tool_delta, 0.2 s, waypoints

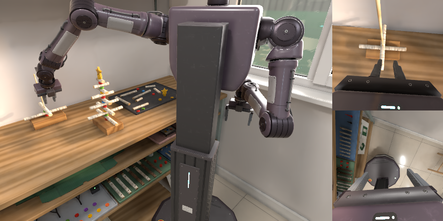R 385 588 987, 0 100 0, 90 0 -43, 110. L -612 451 988, -33 86 38, 75 0 66, 32. Base. Camera 611, -1 47 88, 100 1 0

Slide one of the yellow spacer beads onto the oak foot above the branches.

R501499500 L519542472492502514500 B500500500
